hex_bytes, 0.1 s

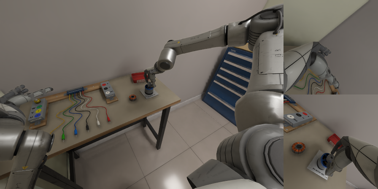R 50 434 590, 0 100 0, -50 0 87, 20, tips 16 26 122, 17 76 123, 7 48 68, -11 47 60. L -408 270 338, 15 9 98, 98 -15 -14, 104, tips 9 10 133, 25 -112 135, 7 -113 135, -11 -113 131. Base. Head -27 41. Camera 508, 0 66 75, 100 0 0

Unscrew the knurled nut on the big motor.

8067F58018008028C8CDD8008008008008008008008008008007F381A800800800800800800000800800800800800800800800800800800800800800800800800
